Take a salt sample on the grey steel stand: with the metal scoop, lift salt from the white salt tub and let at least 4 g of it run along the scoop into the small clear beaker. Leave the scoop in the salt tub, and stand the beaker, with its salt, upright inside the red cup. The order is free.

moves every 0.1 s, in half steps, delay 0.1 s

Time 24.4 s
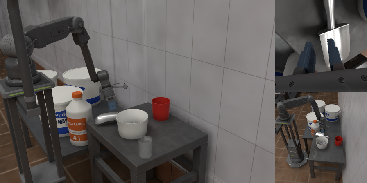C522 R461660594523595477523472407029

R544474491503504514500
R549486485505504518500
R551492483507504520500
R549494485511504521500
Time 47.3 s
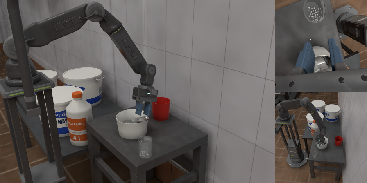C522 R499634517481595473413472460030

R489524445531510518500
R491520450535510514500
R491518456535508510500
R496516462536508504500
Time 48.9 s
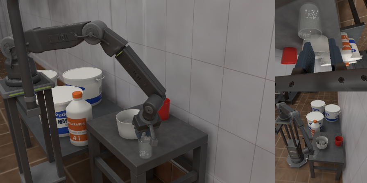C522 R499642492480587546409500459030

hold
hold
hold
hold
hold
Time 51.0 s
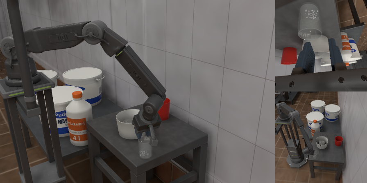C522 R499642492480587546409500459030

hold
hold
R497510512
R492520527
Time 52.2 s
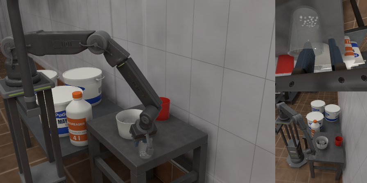C522 R496657502480587546409500459030

hold
R502500500500502500495
hold
hold
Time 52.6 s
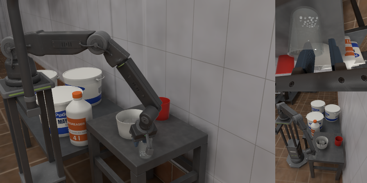C522 R496657502480587546409500460030

hold
R500500500500498500495
R500500500500498500495
R500500500500500500495
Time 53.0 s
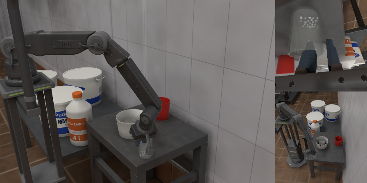C522 R496657502480587546409500459020

R498500500500500500495
R500500500500500500495
R500500500500500500495
hold
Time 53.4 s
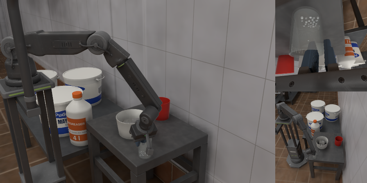C522 R496657502480587546409500459014

R500500500500500500496
R500496500500500500505
R500484500
R500464500
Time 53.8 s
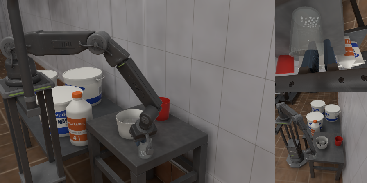C522 R496657502480587546409500459014

R500436500
R502410500
R514406505500502500500
R529416512500506502500
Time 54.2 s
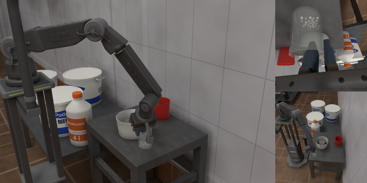C522 R497640502481587546408501460014

R554440527500512502500
R577464541500518500500
R586480561500524500500
R583486575502528500500
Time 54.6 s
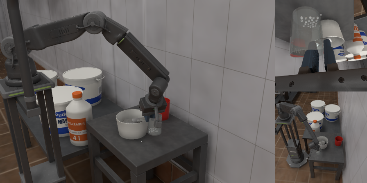C522 R509631508484587547405500469014

R573488586500532498500
R564490594500534498500
R550490603500534500500
R539490608502534500500
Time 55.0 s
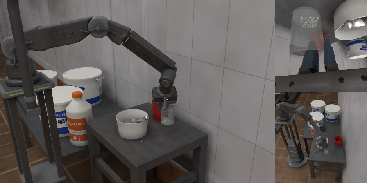C522 R523629527496587549400500491014

R527492611500534498500
R519494611500534498500
R509496614500534500500
R501496614500534500500
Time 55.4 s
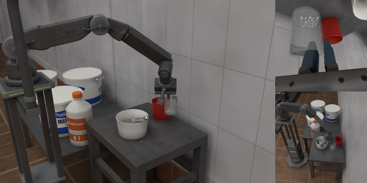C522 R529627553509587549402500519014

R495498613500534500500
R493500611502534500500
R491502609502532500500
R488504607500530500500
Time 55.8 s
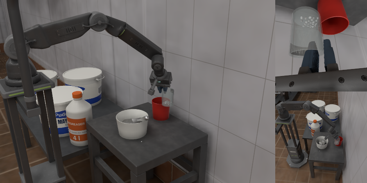C522 R528627574520587546408500539014

R488504597500528500500
R489504585500524500500
R492502561500518500500
R494500538500512500500
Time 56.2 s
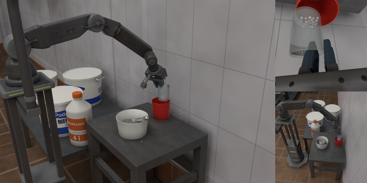C522 R525628593528587541417500556014

R497500516
hold
hold
hold
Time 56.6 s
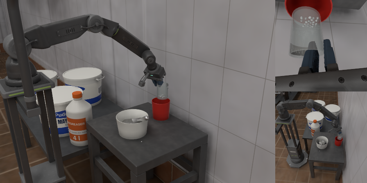C522 R525628597529587540419500559014

hold
hold
R502500498
hold
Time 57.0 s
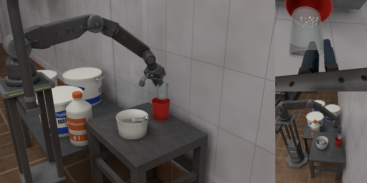C522 R525628597529587540419500559014

hold
hold
R500514500500500500490
R500532500
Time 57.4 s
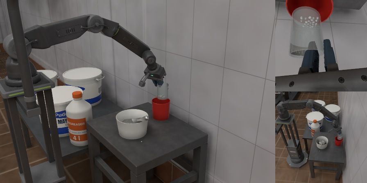C522 R525628596529587540419500559014

R500560500
R500578500
R500582500
R500574500
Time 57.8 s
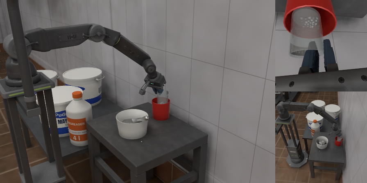C522 R525643597529587540419500559013

R500562500
R500548500
R500534500
R500526500
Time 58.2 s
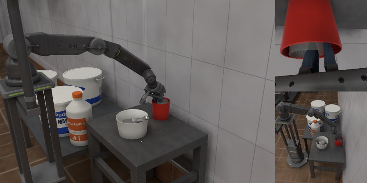C522 R525654597529587540419500559013

R500518500
R500510500500500500510
R500504500500500500506
hold
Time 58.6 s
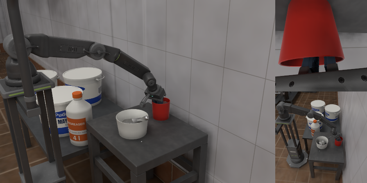C522 R525656597529587540419500559013

hold
hold
hold
hold
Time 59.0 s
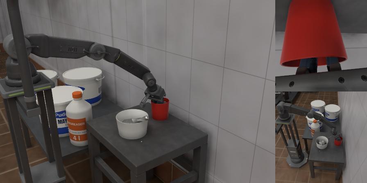C522 R525657597529587540419500559019

hold
hold
hold
R500500502
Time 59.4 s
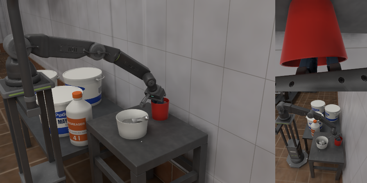C522 R525657597529587540419500559019

hold
hold
hold
hold
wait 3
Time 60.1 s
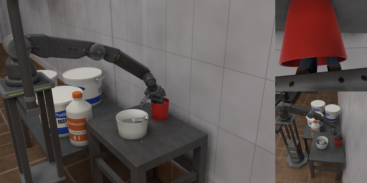C522 R525657597529587540419500559019

hold
hold
R500486500
R500470500500500500540
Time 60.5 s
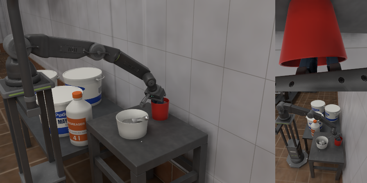C522 R525657597529587540419500559019

R498446498500500500540
R490428493500500500540
R479412487500500500540
R469410482500500500540
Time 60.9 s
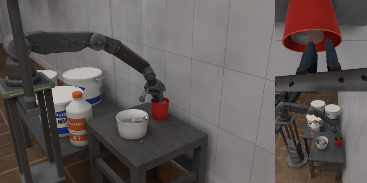C522 R523644596529587540419500559027

R465408478500500500540
R462414476500500500540
R469432480500500500540
R479456487500500502536
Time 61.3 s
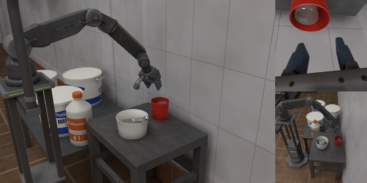C522 R517627592530586541419500559058

R490480495
hold
R500500500
hold
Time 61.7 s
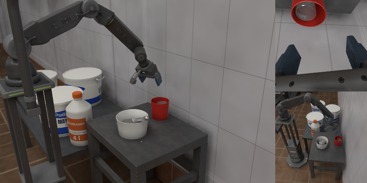C522 R514622590529587541419500559094

hold
hold
hold
hold
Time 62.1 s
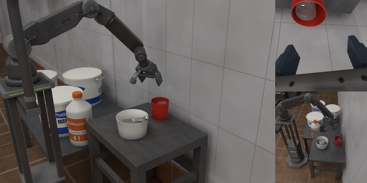C522 R514621590529587541419500559094

hold
hold
hold
hold
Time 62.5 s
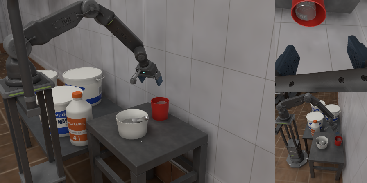C522 R514621590529587541419500559094

done
